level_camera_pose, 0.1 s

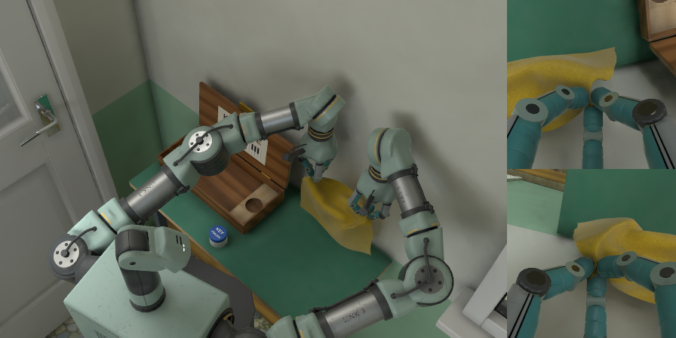R 273 1129 767, -1 100 -1, -51 0 86, 4, tips 0 -7 147, 13 7 141, -3 8 148. L 148 1129 887, 0 100 -1, -87 0 49, 4, tips 0 8 148, 8 -5 147, -11 -5 148. Base. Camera 1369, -1 78 62, 100 1 0
R568782442499600499449500586004t500500500i500500500m500500500 L537782472500600499413500549004t500500500i500500500m500500500 B500500500

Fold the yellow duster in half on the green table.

R568781442499600499449500586007t500515492i497498498m517484487 L537781472500600499413500549005t500483491i482511488m520510488
